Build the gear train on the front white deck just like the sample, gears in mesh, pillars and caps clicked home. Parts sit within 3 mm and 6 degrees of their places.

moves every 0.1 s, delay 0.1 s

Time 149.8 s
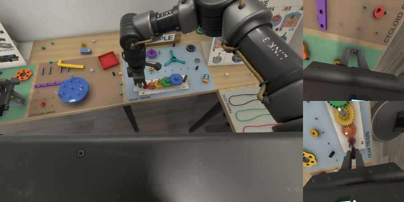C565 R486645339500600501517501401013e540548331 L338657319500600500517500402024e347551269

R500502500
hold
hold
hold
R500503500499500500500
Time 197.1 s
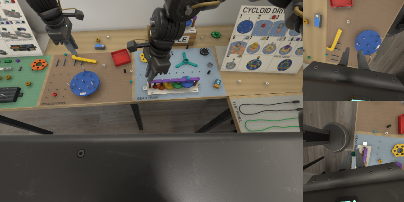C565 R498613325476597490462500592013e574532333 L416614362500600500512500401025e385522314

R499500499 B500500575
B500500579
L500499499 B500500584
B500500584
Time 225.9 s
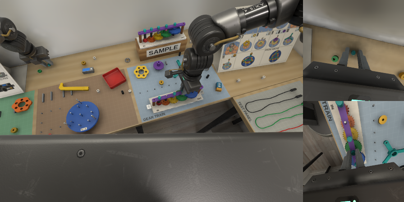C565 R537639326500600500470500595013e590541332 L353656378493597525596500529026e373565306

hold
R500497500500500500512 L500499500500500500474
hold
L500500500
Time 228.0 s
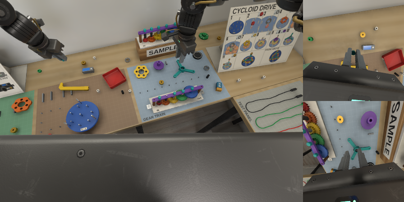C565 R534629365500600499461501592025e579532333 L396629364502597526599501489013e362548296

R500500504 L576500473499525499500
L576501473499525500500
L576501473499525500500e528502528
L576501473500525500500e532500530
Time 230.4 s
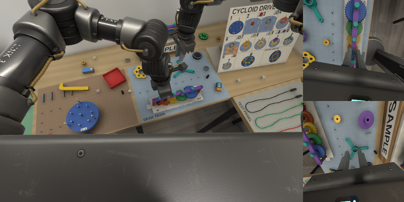C565 R534630367500600500461500592025e577533333 L519635320526597504516500401013e444555332

hold
hold
R499500500
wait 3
L501502500
L501504499
L501505499
L501505499
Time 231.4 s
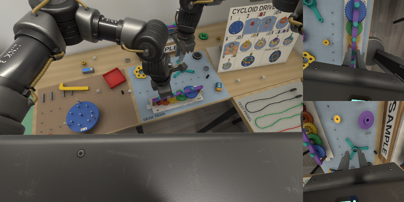C565 R534630367500600500461500592025e577533333 L519636320525597504516500401013e444556332

L500504500
L500504500
L500504500
L500505500
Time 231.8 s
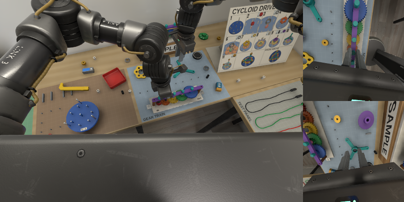C565 R534630367500600500461500592025e577533333 L519638320525597504516500401013e444557331

L500505500
L500506500
R500500500 L500507500
L500507500
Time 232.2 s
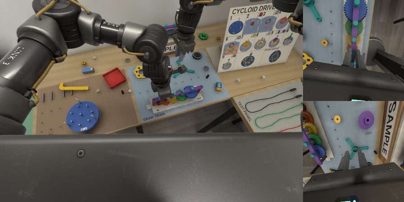C565 R534630367500600500461500592025e577533334 L519639321526597504516500401013e444558332

hold
hold
L500505500
L500503500
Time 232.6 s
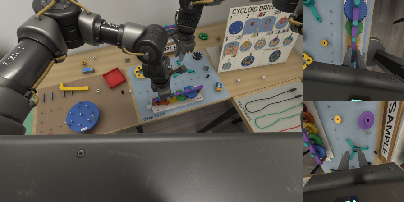C565 R534630367500600500461500592025e577533334 L519639321526596504515500401013e444558332

L500500500
L500498500
L500497500
hold
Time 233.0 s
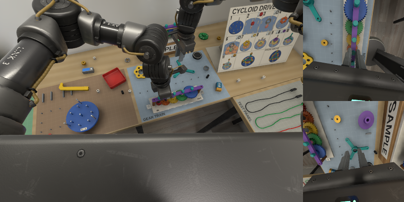C565 R533630367500600500461500592025e577533333 L519638320525597504515500401013e444558331

hold
L500497500500500500527
hold
hold
hold
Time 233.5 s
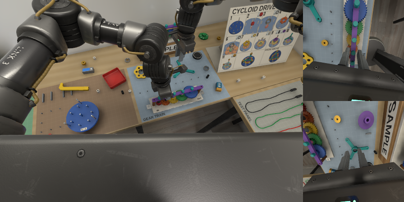C565 R534630367500600500461500592025e577533333 L519638320526597504515500401031e444558331

hold
hold
L499495500
L497487501
L485482505500502502500
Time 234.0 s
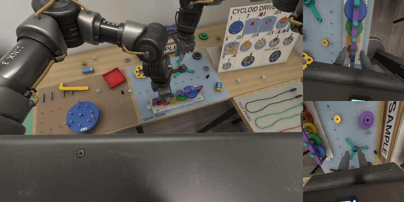C565 R534630367500600500461500592025e577533333 L519637320526597504515500401040e444556332

L467483511500504505500e480472503
L451488517499506509500e472464503
L441493521499507511500e468467501
L438497522499508512500
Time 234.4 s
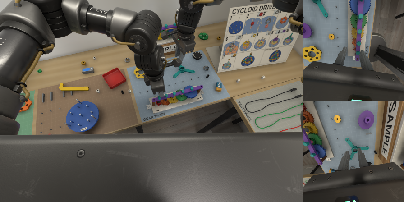C565 R533630367500600500461500592025e577533333 L509631324520598503511500401040e437548332

L438498522499508512500e471477497
L443498520500507511500e476473496
L451497518500505509500
L463497513500504506500
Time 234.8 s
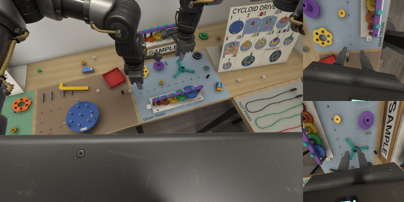C565 R534629367500600500461500592025e578533333 L486630332506600500501500400040e426538331

L475499509
L485500506500501502500
L493500503
hold
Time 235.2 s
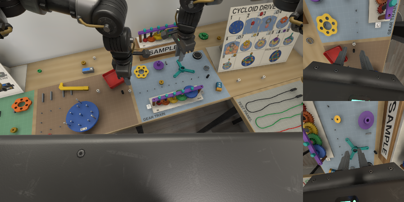C565 R534629367500600500461500592025e578533333 L475630336500600500498500400040e420535330

hold
hold
hold
hold
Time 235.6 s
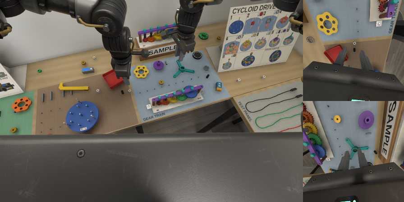C565 R533629367500600500461500592025e577533333 L474629336500600500498500400040e419535330

hold
hold
hold
hold
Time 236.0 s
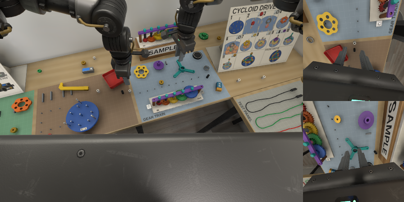C565 R534629367500600500461500592025e577533333 L474629336500600500498500400040e420535330

hold
hold
hold
hold
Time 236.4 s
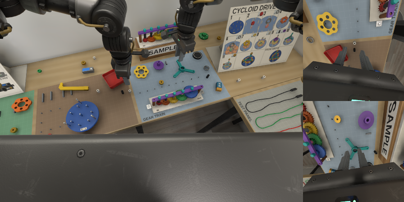C565 R534629367500600500461500592025e577533333 L474629336500600500498500400040e420535330

done
